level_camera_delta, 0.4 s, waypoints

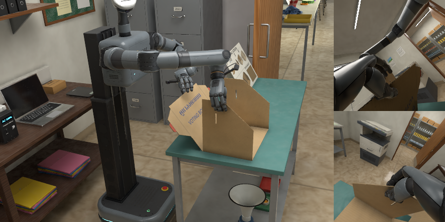R 218 685 1499, 23 97 -10, -41 1 -91, 0, tips 16 41 123, 24 54 124, 6 54 124, -13 53 121. L 49 706 1763, 8 57 -82, -9 82 56, 44, tips 17 -16 124, 26 -77 125, 6 -77 125, -15 -77 121. Base. Camera 937, -3 41 91, 100 7 0

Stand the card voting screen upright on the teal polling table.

R500511499501500501500t506535481i499481492m500491496r500494497 L537478482510488511496t499497499i500500500r500500500 B500500500
